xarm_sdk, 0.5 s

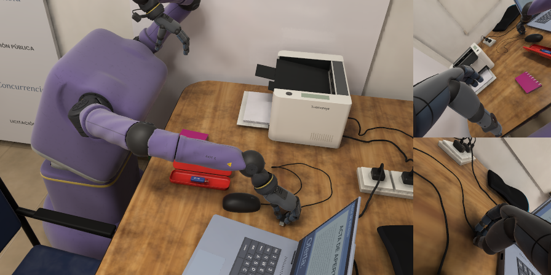R 843 -432 16, 4 -5 -100, 98 -17 5, 9, tips 17 28 105, 26 53 107, 7 53 107. L 414 -2 287, 0 0 -100, -100 0 0, 83, tips 17 11 104, 26 -92 107, 7 -92 107. Camera 761 -1156 844, -15 77 -62, 98 19 0
right.set_servo_cartesian([842.9, -432.5, 16.0, 177.1, 2.5, 79.8])
right.set_gripper_position(88)
right.move_thumb(16.8, 28.4, 105.1)
right.move_index(26.3, 52.6, 106.7)
right.move_middle(7.2, 52.6, 106.7)
left.set_servo_cartesian([413.6, -1.5, 286.6, 179.9, 0.1, -90.0])
left.set_gripper_position(850)
left.move_thumb(16.8, 10.8, 104.2)
left.move_index(26.3, -91.8, 106.6)
left.move_middle(7.2, -91.8, 106.6)

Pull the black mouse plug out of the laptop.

right.set_servo_cartesian([844.4, -426.3, 15.9, 177.1, 1.4, 79.8])
right.set_gripper_position(192)
right.move_thumb(16.9, 22.9, 105.6)
right.move_index(26.3, 58.6, 107.0)
right.move_middle(7.2, 58.6, 107.0)
left.set_servo_cartesian([413.5, -1.4, 286.6, 179.9, 0.1, -90.0])
